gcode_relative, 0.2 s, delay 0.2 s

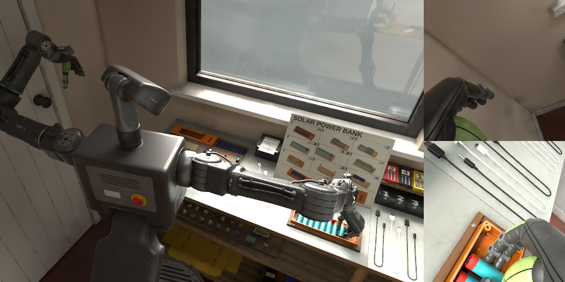R 214 -714 31, 5 22 -97, -20 -95 -23, 15, tips 15 32 124, 24 62 126, 6 62 126, -10 42 56, -22 41 51. L 401 444 395, 0 0 -100, -100 0 0, 96, tips 15 12 123, 21 -106 124, 4 -106 125, -13 -107 122, -28 -104 102. Base. Camera -603 -381 1006, 77 17 -62, 24 -97 3

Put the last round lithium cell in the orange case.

T1 G91 G1 X-0.3 Y0.3 Z0.0 A0.0 B0.0 C0.0 S21.3
T1 M100 (thumb) 0.1 -1.0 0.0
